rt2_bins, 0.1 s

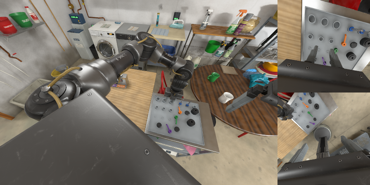R 368 -124 1359, 0 0 -100, 0 -100 0, 110. L 532 121 1003, 0 0 -100, 45 -89 0, 39. Base. Head 42 53. Camera 106 49 1591, 45 40 -80, 66 -75 0

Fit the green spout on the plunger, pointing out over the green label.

0 128 128 128 128 128 128 0 127 110 119 129 129 133 165 128 128 128 128 128
